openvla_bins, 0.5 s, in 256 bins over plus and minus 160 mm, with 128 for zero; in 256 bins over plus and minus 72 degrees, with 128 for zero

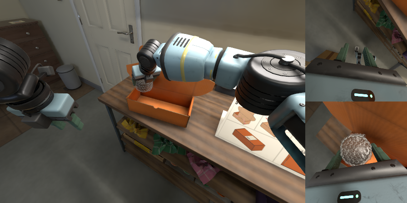R -43 -101 594, -18 26 95, 94 -26 24, 86. L -241 70 352, 1 59 81, 100 2 -3, 45. Base. Camera 1319, 0 -72 -69

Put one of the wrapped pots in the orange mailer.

129 171 166 128 128 128 191 128 128 128 128 128 128 103 128 128 128
